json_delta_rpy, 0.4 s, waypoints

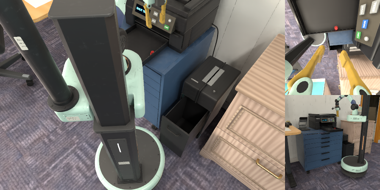R 326 -162 892, -7 -4 -100, 40 -92 1, 45. Camera -398 -83 1388, 58 -1 -81, -5 -100 -2

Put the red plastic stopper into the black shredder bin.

{"arm": {"position": {"x": 46.8, "y": 14.7, "z": -26.8}, "rotation": {"roll": -1.1, "pitch": 3.4, "yaw": 21.1}}}
